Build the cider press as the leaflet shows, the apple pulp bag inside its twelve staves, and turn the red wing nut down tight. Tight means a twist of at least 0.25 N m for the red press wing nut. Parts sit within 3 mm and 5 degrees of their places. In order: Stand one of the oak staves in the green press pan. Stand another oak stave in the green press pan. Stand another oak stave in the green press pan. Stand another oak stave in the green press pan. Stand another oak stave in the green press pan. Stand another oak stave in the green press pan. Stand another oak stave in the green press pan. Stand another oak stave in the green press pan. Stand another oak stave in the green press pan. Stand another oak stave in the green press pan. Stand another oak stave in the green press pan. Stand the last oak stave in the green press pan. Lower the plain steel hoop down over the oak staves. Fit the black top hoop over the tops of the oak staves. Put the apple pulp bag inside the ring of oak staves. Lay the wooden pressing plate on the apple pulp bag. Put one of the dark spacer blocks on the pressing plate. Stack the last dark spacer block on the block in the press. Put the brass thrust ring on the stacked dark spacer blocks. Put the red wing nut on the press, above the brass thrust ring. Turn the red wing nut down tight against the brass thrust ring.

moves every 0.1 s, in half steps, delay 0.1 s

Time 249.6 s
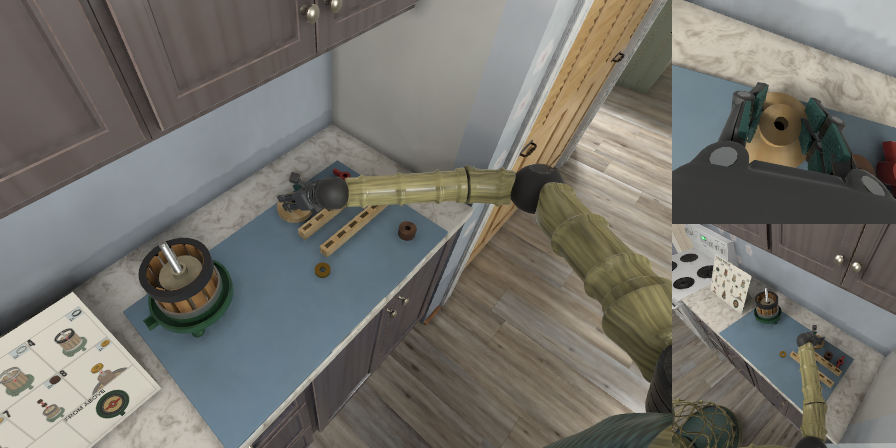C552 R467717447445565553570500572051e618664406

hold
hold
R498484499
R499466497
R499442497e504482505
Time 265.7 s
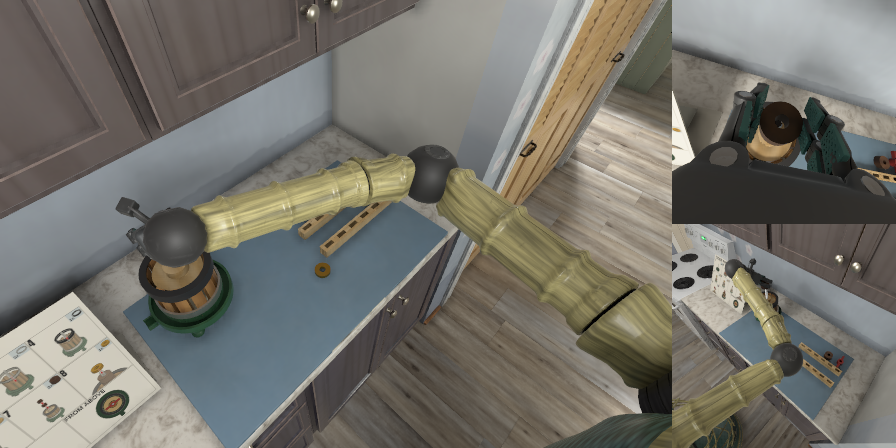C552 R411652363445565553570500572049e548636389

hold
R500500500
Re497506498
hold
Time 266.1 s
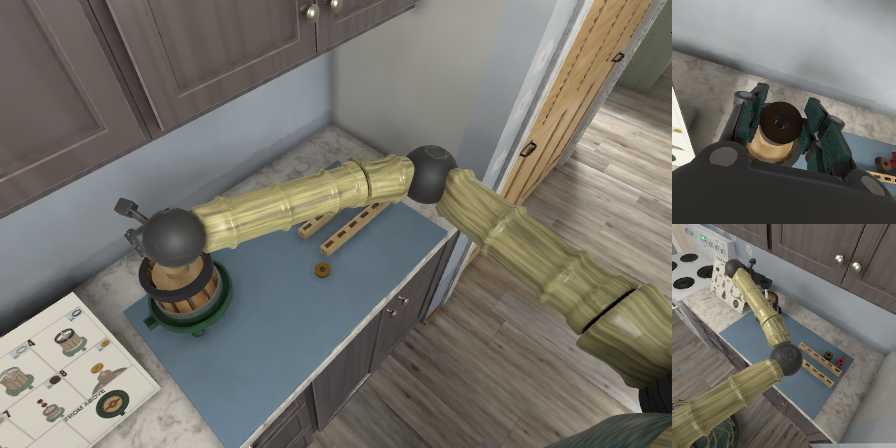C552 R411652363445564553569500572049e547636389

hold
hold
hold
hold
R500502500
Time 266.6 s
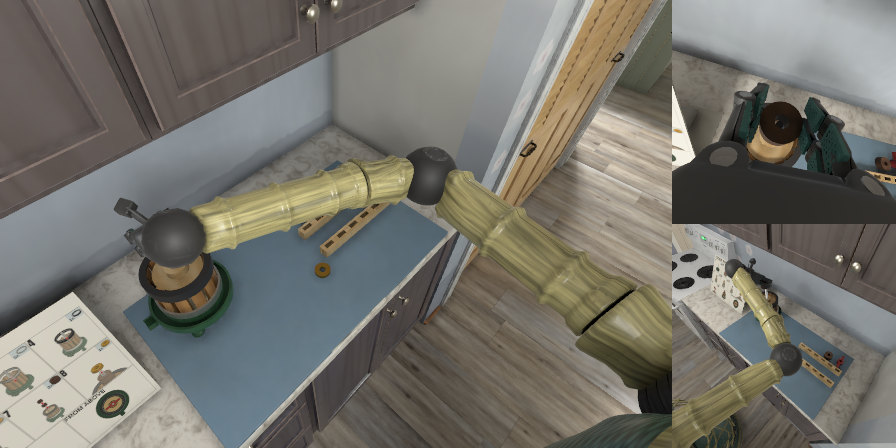C552 R411652363445564553569500572049e547637388

R502502501
hold
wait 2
R499498502
R497498505
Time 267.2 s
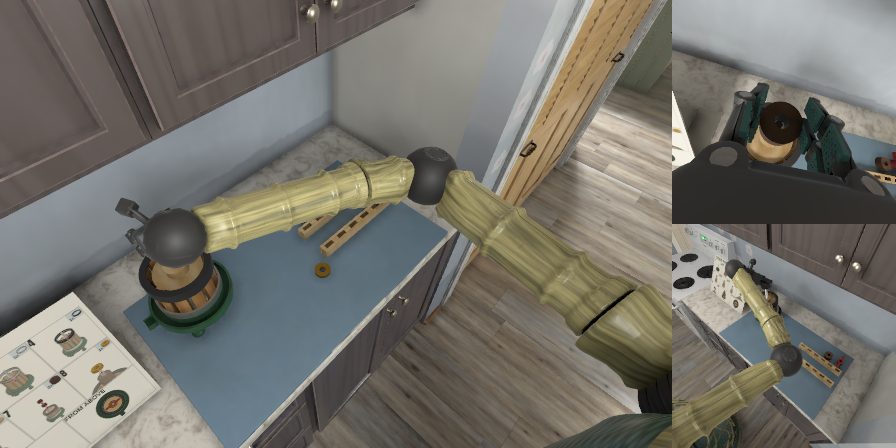C552 R411652363445564553569500572049e547637389

R497498505
R498500503
R499504502
R500508500
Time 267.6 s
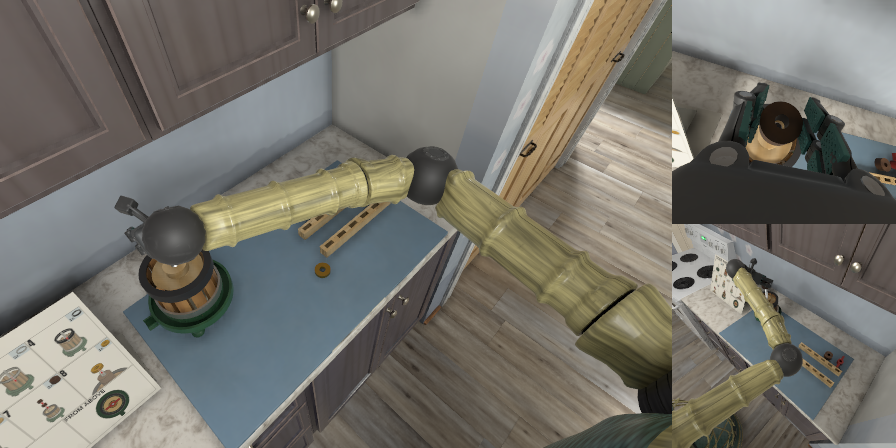C552 R410652364445565553569500572049e547637389

R500510500
R500510500
R500512500
R501518498
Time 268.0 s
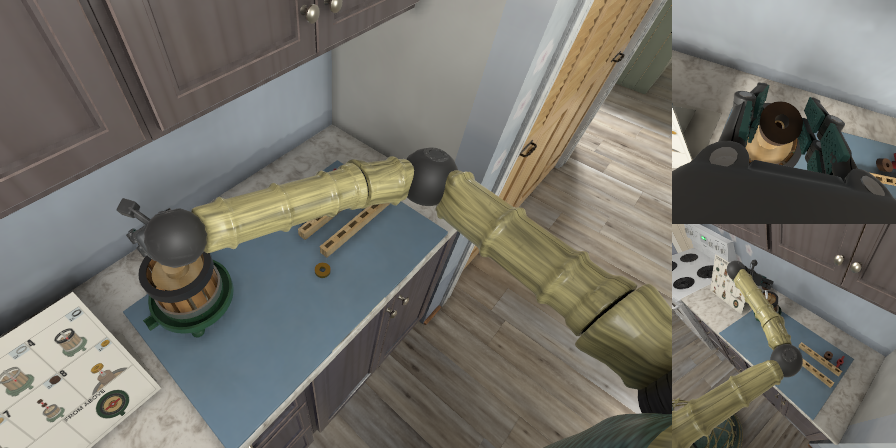C552 R410654365445564553569500572049e548638389

R501528498
R500538500
R500548500
R500554500e507536500
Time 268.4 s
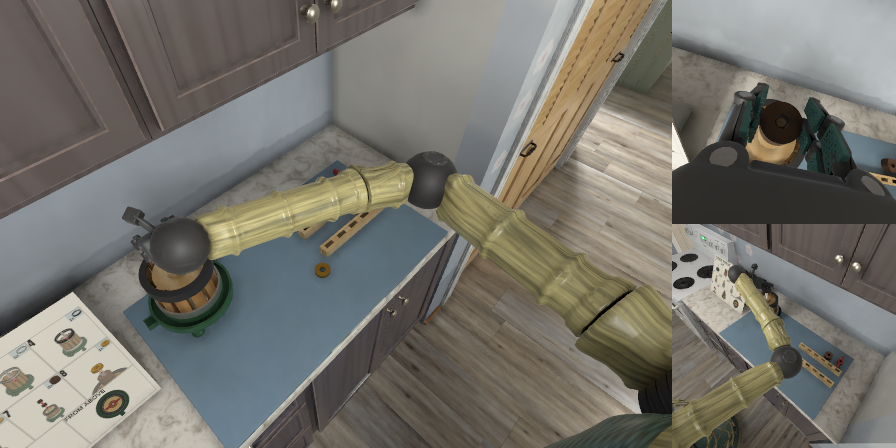C552 R410660365445564553569500572049e548641389

R501552498
R501546498
R500530500
R500520500
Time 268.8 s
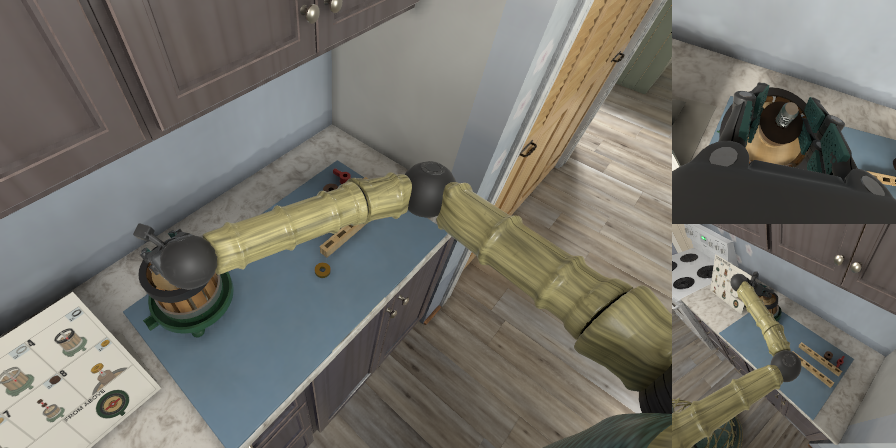C552 R410671365445564553569500572049e549647389

hold
hold
hold
R500500500500500500517
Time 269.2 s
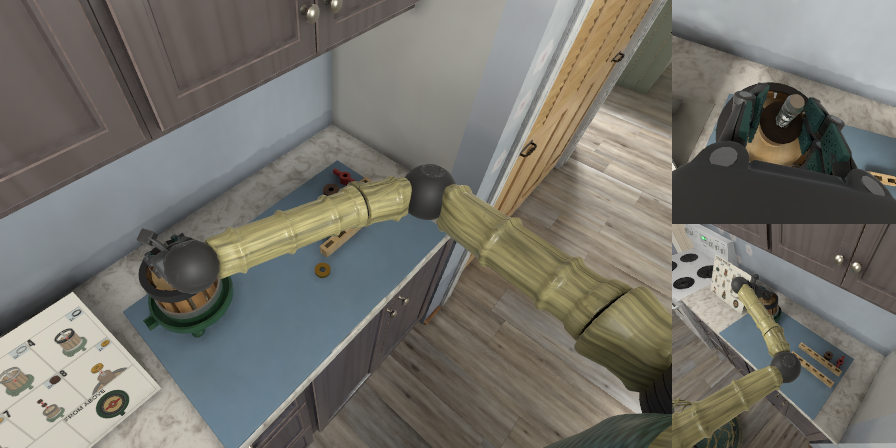C552 R410674365445565553569500572049e549648389

hold
hold
hold
R504494493
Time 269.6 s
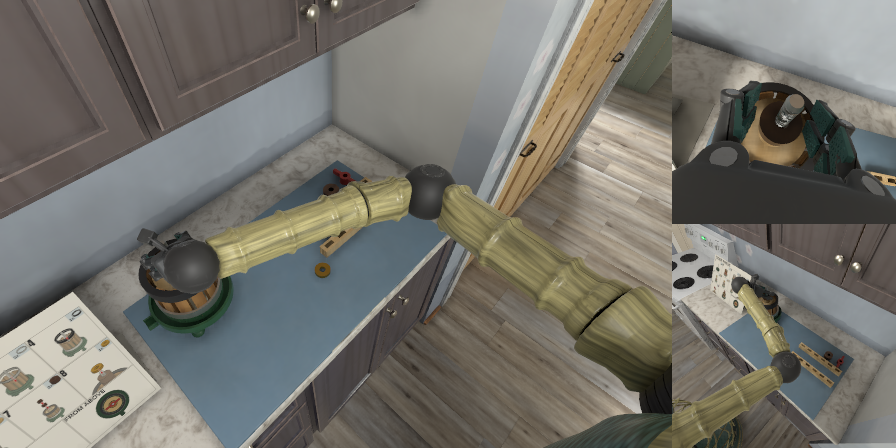C552 R410674365445565553569500572067e549648389

R514484485
R527472477500500500504
R541464469
R557472474
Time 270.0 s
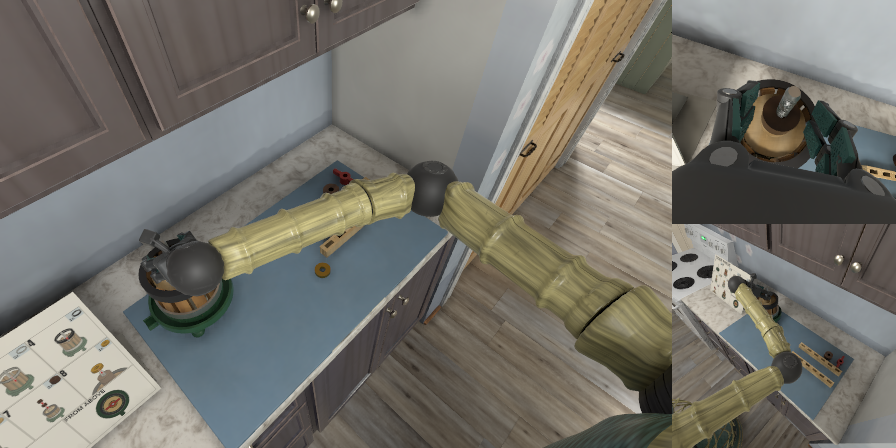C552 R414670361445564553569500572071e550647389

R571494488
R585512504e564516533
R596522513e579526536
R600528521e590522538
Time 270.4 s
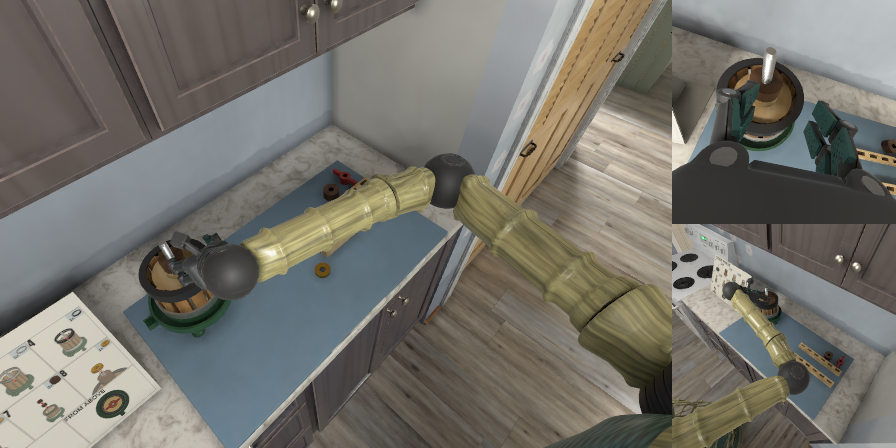C552 R428669359445564553569500572070e560647395

R599528530
R596532535
R594532543
R590532548e604512526
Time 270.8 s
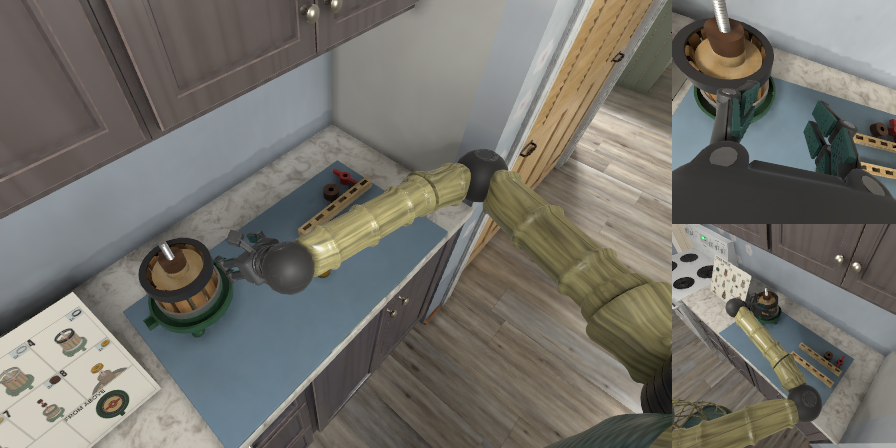C552 R452675366444564553569500572070e580650403

R587532553e608514521
R581532559e608510516
R575530564e610504513
R571534571
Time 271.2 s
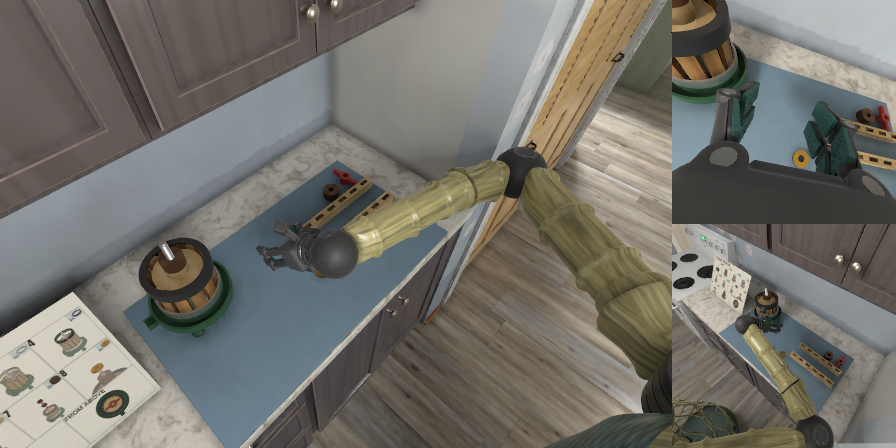C552 R470682379445564553569500572070e604653408

R565532577
R557532581
R551532584e588496496
R545530590e580498494
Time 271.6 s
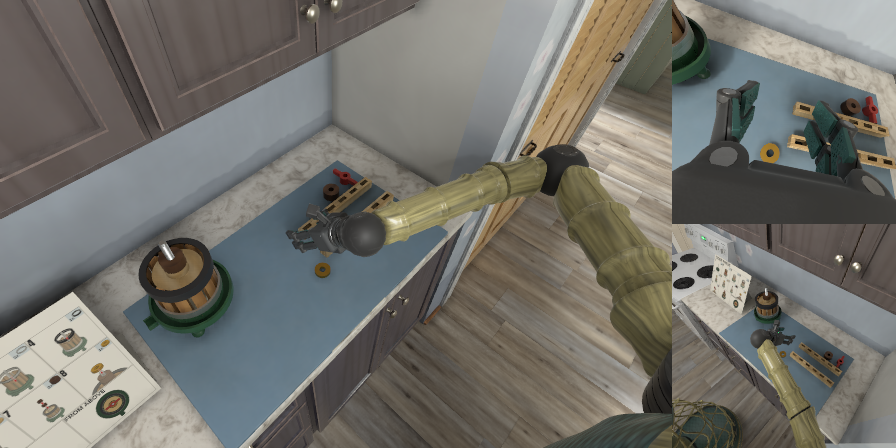C552 R484690396445564553569500572070e626652409

R538528593e571496493
R533528594e559496493
R527528595
R522526599
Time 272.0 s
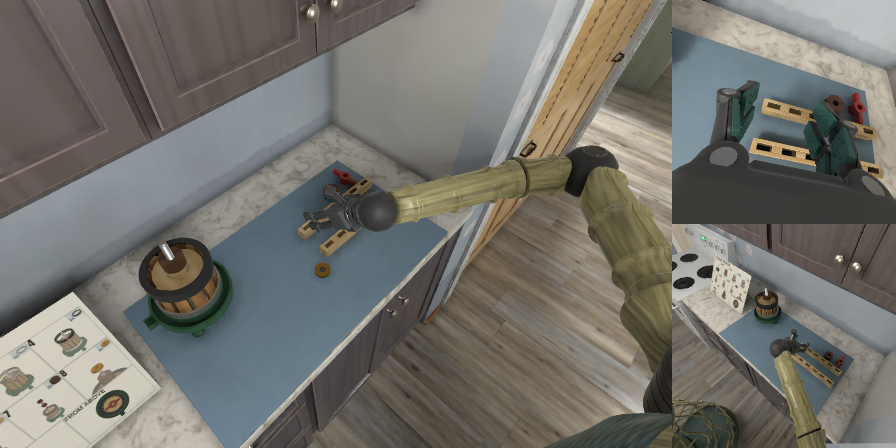C552 R492696416445564553569500572070e641651407

R518524599
R512524600
R507522601500500500500e506500499
R502522598e496506500
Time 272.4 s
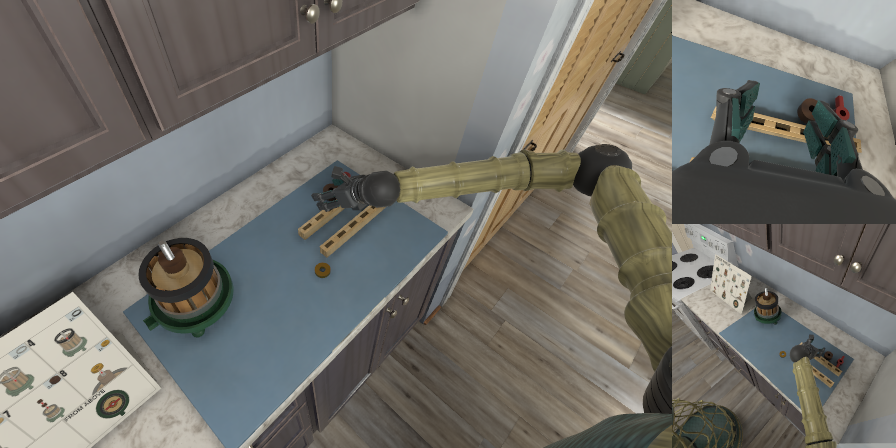C552 R495701436445564553569500572070e647650406

R496520597e487506501
R494524584e482506503
R494532562e482508503
R495532537e486514500
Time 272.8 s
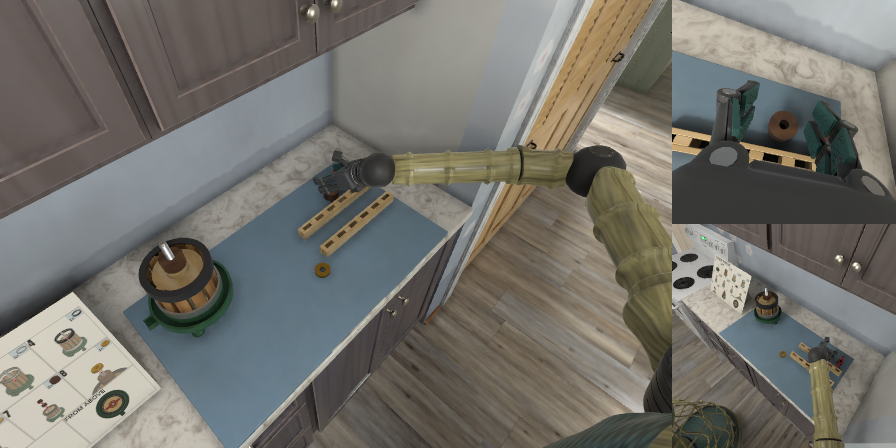C552 R495708459445565553569500572070e645651407

R496526514
R497518501
R499510497
hold
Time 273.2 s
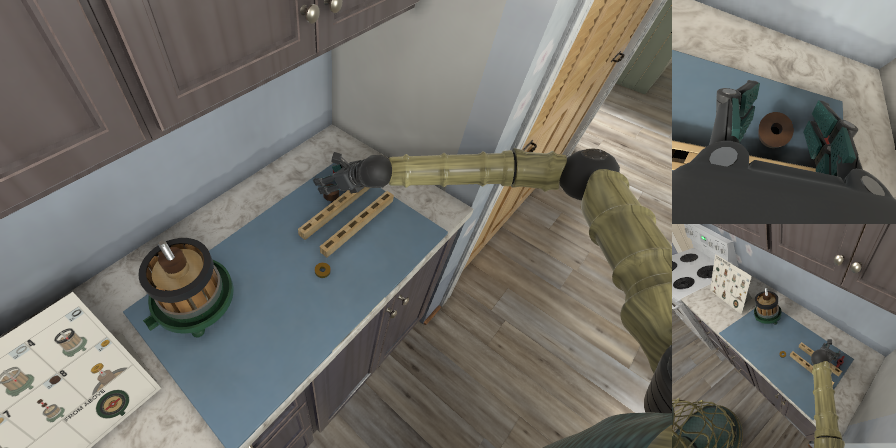C552 R495713462445564553569500572071e643653407

hold
hold
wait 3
R498498496
hold
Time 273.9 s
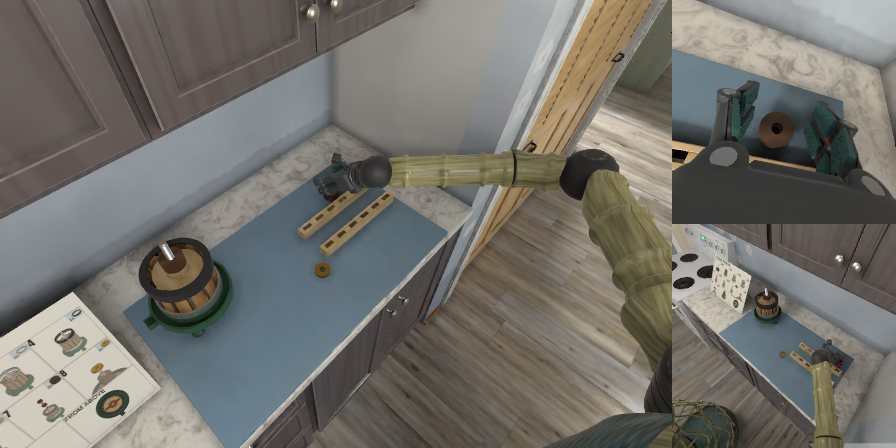C552 R495713462445564553569500572071e643653407

hold
hold
R500508500
R500518500
R498530499
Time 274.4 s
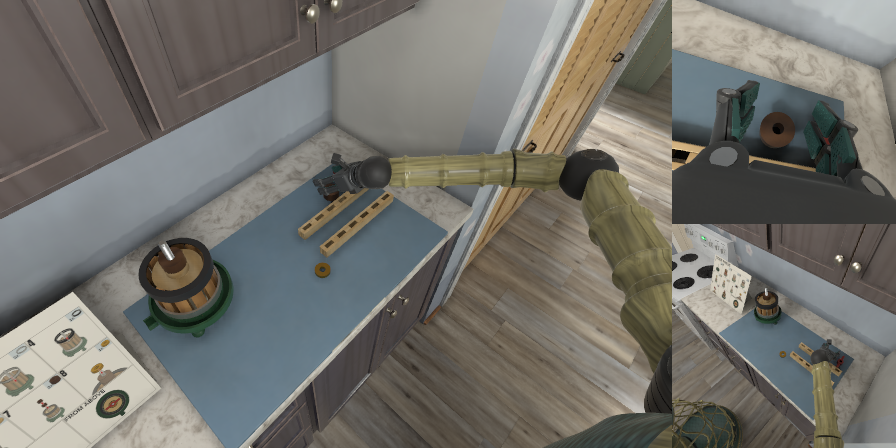C552 R494714462445564553569500572070e642653407

R498534499
R499528497
R499518497
hold
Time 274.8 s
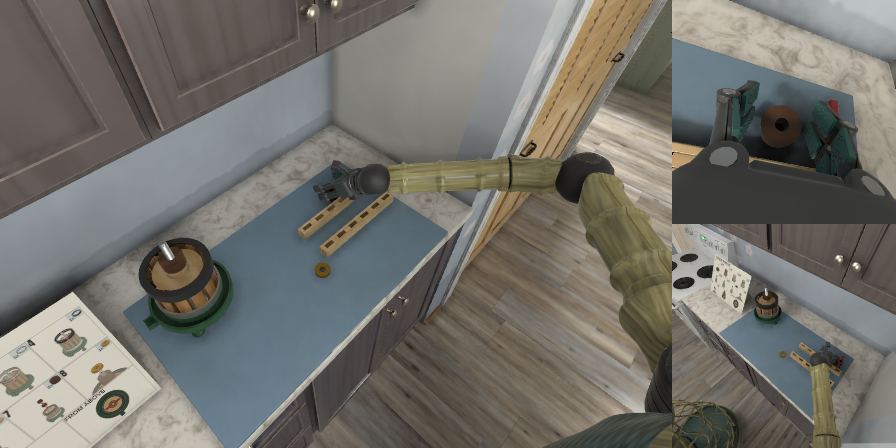C552 R494720462445564553569500572071e641656406

hold
R498498499500500500460
R498498499500500500460
R501498498500500500460
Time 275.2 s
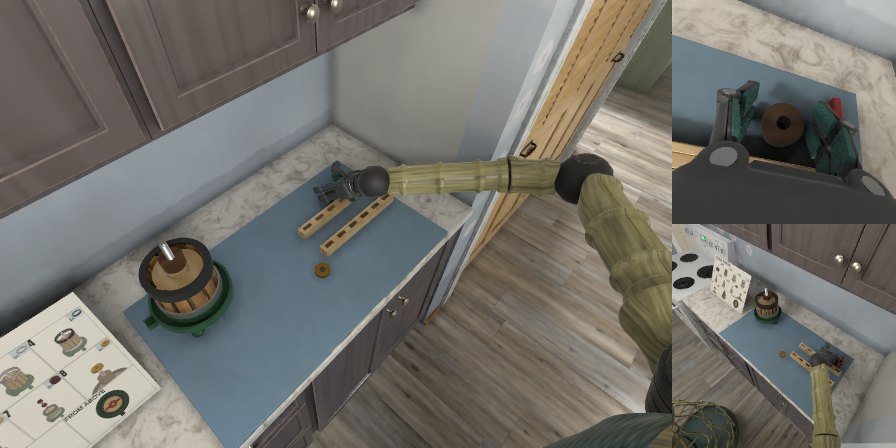C552 R494721462445564553569500572067e641656406

R501500498500500500460
R498500499500500500490
R498500499500500500490
R498500499500500500490
hold
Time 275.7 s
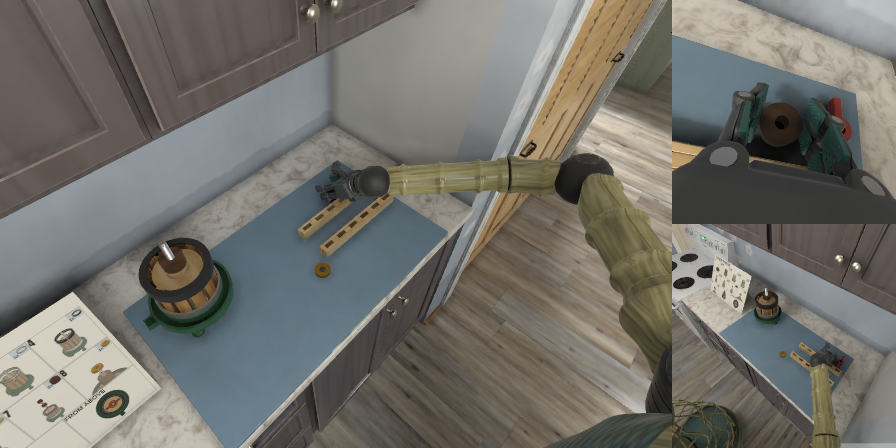C552 R494721462445564553569500572051e641656406

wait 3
R498482499
R498462499
R498440496
R493428489e505480503
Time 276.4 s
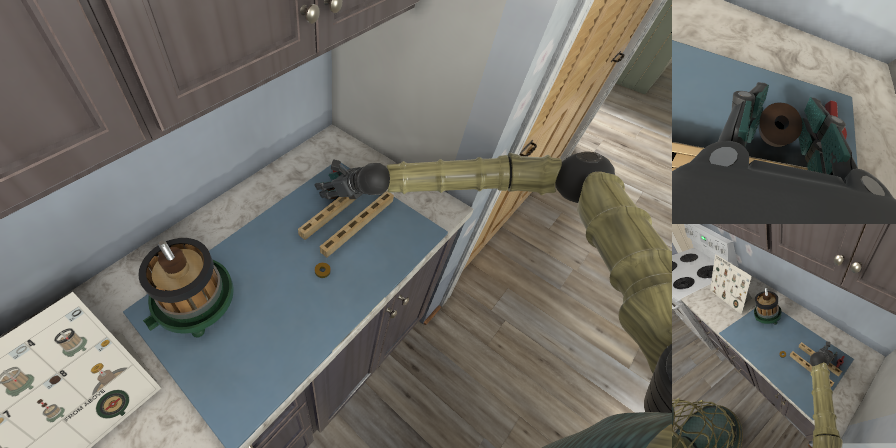C552 R494719462445564553569500572050e642654407

R475432468
R458446450
R444452436
R436452426
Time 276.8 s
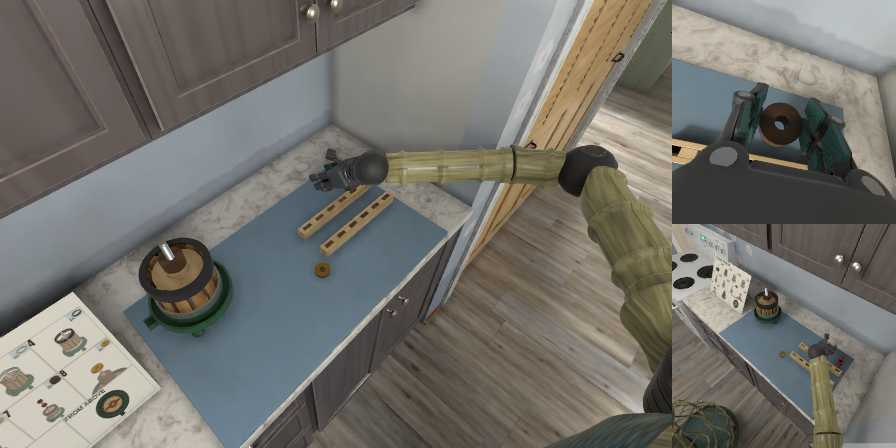C552 R489704456445564553569500572050e640651408

R434450420e442502506
R436452422
R437452424
R435452423
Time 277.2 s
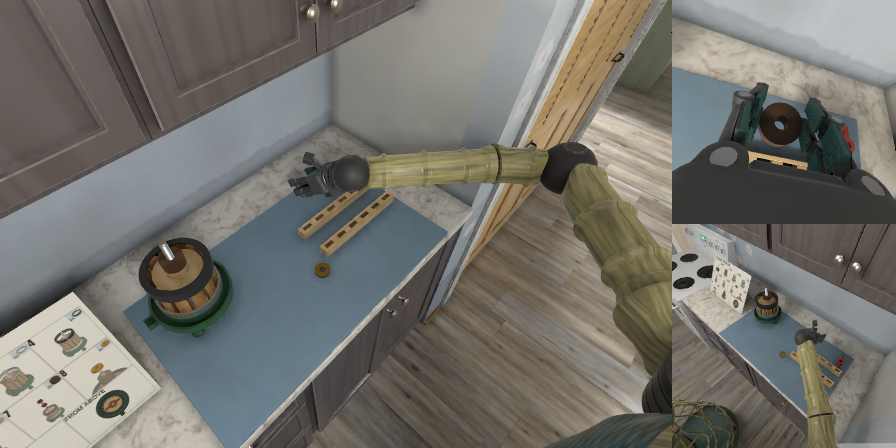C552 R476694440445564553569500572050e628650409

R435452423e428490502
R435452423e427496499
R435450423
R435452423
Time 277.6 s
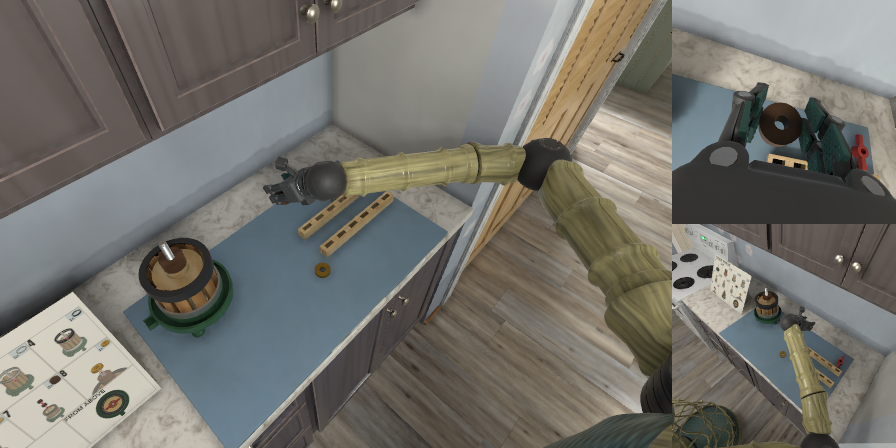C552 R462683423445565553569500572050e614648409

R435450423
R437450424e419488489
R437452424
R437452424
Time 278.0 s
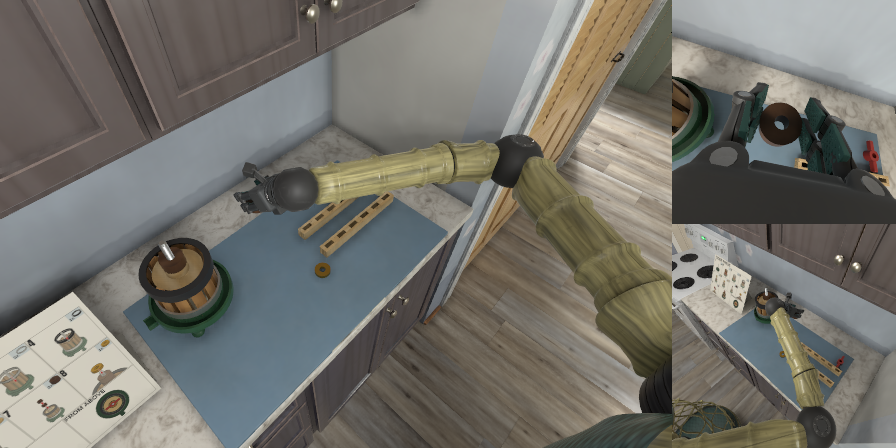C552 R448673407445565553569500572050e596645408

R435450423
R436450422e412478475
R436452422e414482471
R437452424502500501500e416480468
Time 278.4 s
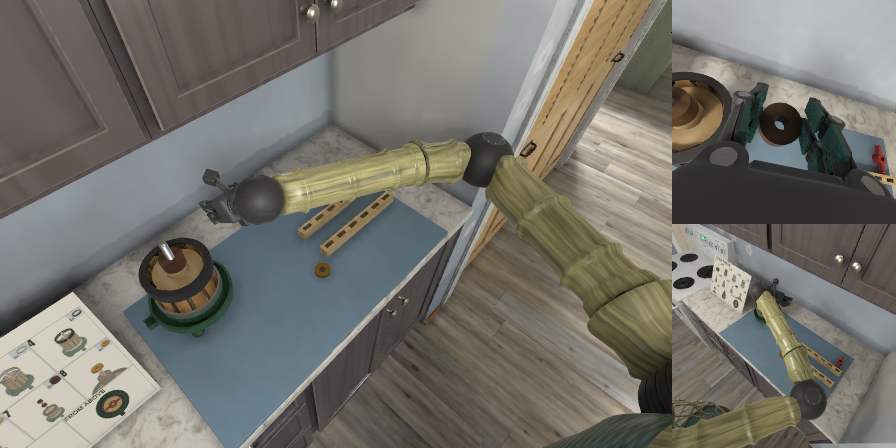C552 R436663392445565553569500572050e577640403

R435454423
R435462423
R436478429
R444494439
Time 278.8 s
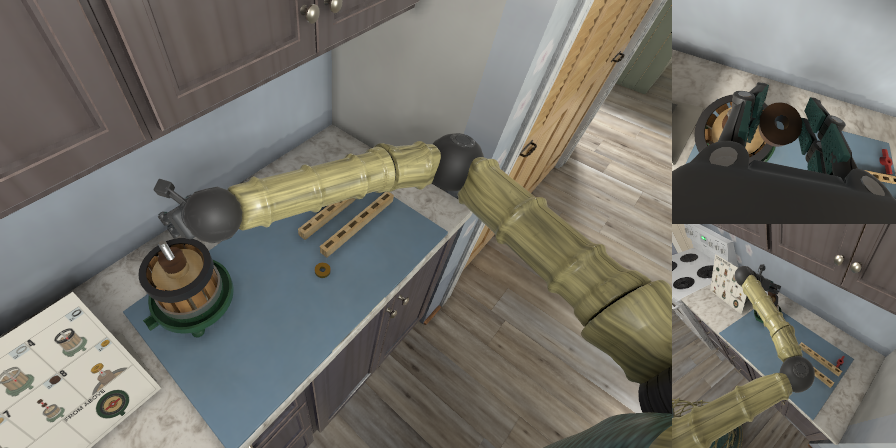C552 R420653373445565553569500572050e559634396

R460500458
R476498475
R491498487e485504490
Re495506497
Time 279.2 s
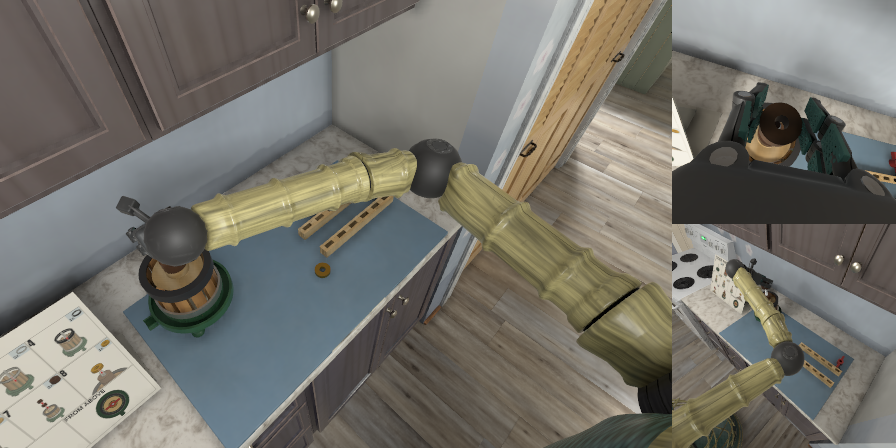C552 R411652364445565553569500572050e548633389

R500500500
hold
hold
hold
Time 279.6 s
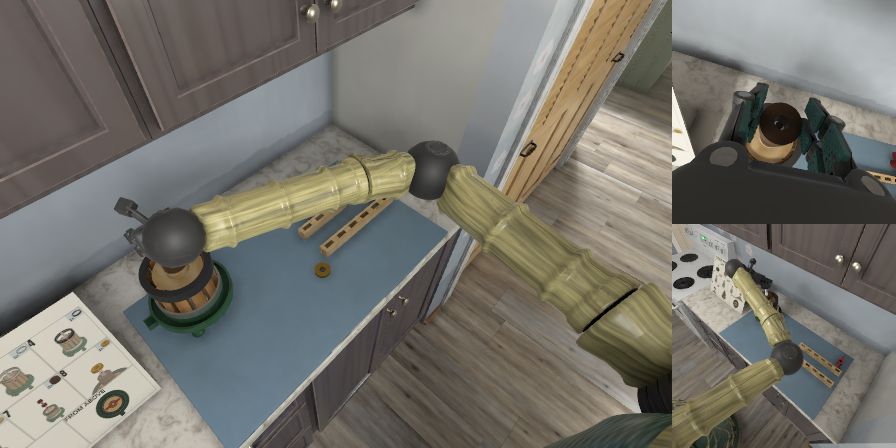C552 R410652363445564553569500572050e548634389

hold
hold
R502500501
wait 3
R499500502
R497500505
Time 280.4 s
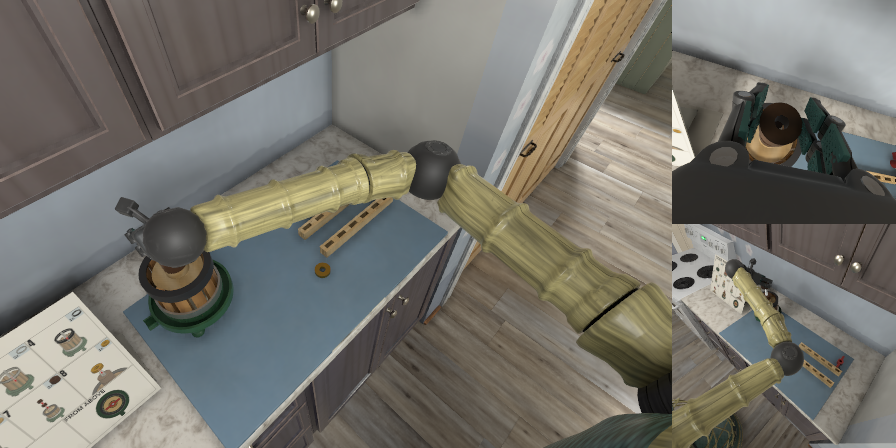C552 R411652363445564553569500572050e548634389

R496498507
R497498505
R499502502
R500506500
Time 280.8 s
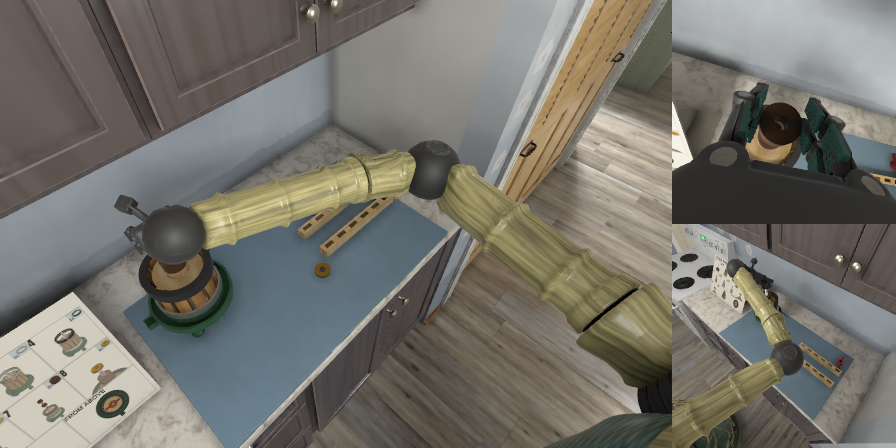C552 R410652365445564553569500572050e548633389

R500510500
R500512500
R501514498
R501516498
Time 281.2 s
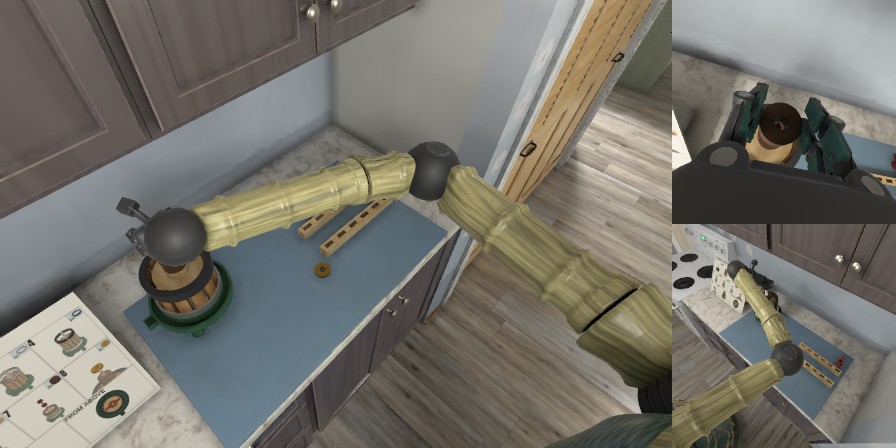C552 R410654365445564553569500572050e548634389

R500526500
R500536500
R500542500
R500542500
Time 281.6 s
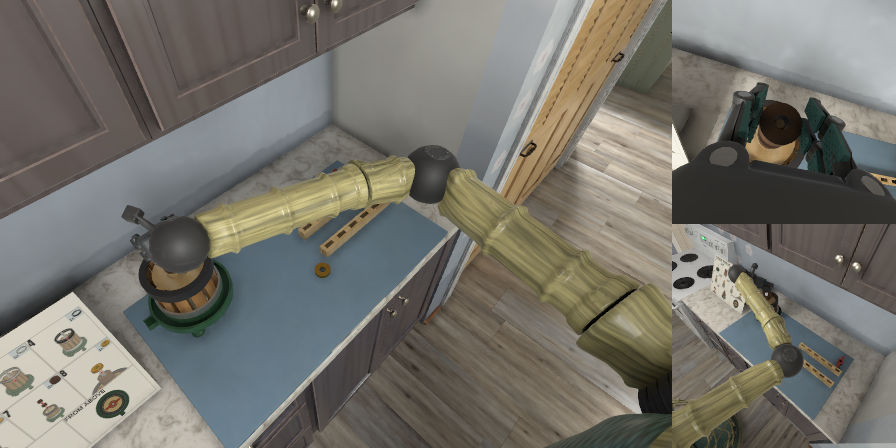C552 R410660365445564553569500572050e548637389

R501530498e501526498
R501518498e503520499
R500508500e498504499
R500502500
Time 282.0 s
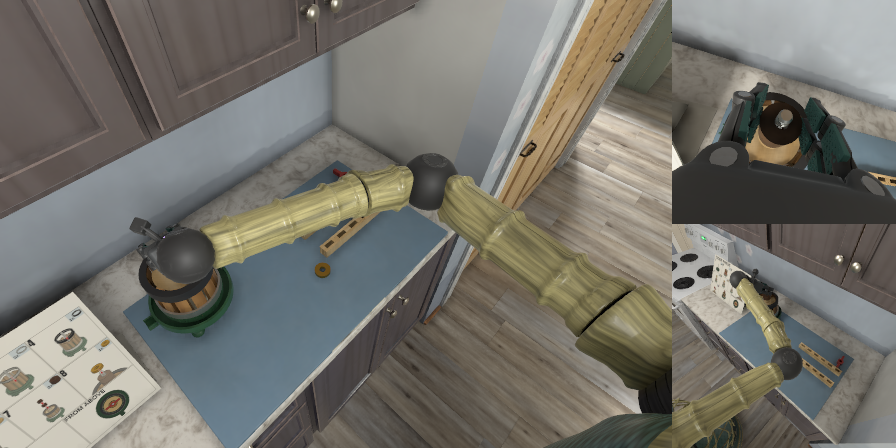C552 R410667365445564553569500572050e549642389

hold
hold
R498500499500500500515
hold
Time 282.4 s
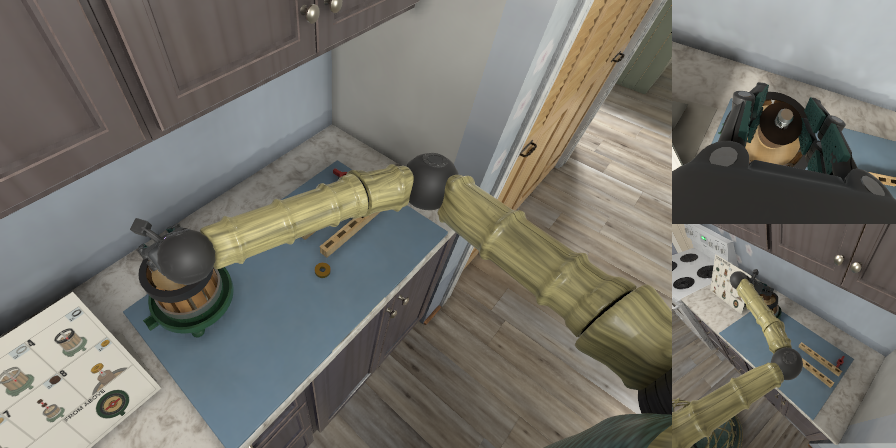C552 R410667365445564553569500572050e549642389

hold
hold
R504496498
R511488490
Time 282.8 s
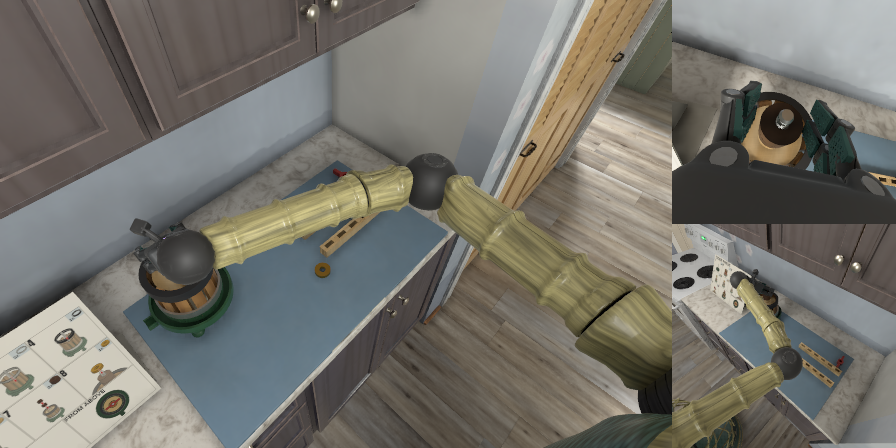C552 R410667365445564553569500572066e549642389

R518478483
R530470474
R542468475500502500496
R555482492498506499500
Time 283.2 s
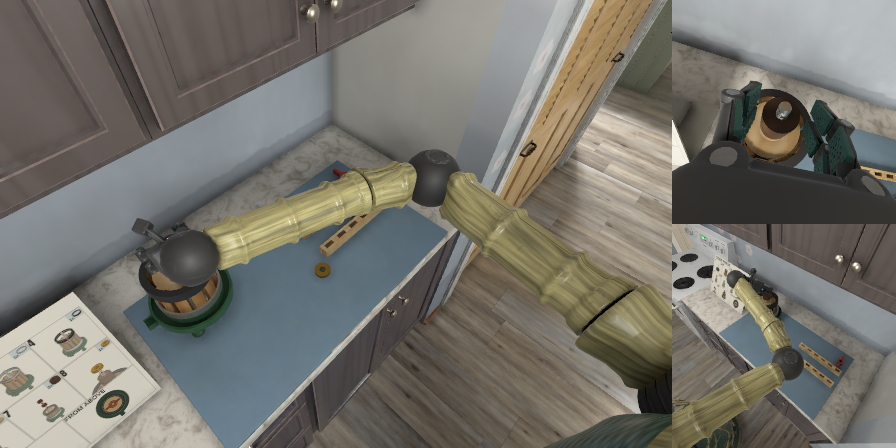C552 R414663361445564553569500572066e550639390

R566504511498510499500
R579524529500512500500e557522529
R587536538500512500500
R590544541501514498500
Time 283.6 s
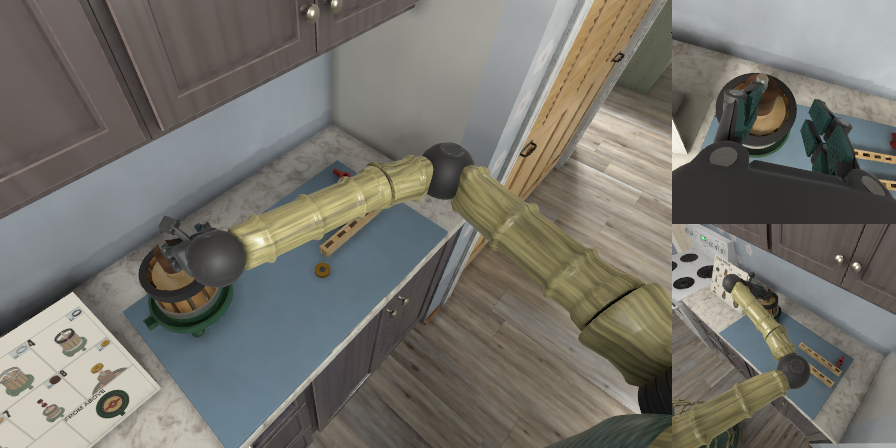C552 R428663363448564556574501568062e559640395

R589550540501514498500
R585554537500514500500
R585554537498514499500
R584556536499514497500e566530518
